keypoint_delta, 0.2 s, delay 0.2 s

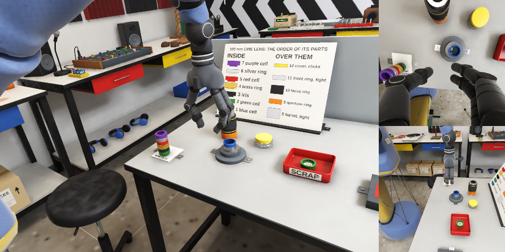R 20 335 716, 1 100 -1, 84 -1 -54, 41, tips 0 -32 177, 15 31 178, -15 32 178. Camera 468, -5 43 90, 99 12 0

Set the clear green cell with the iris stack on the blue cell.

R393500539500500498493502503t500500500i500500500m500500500
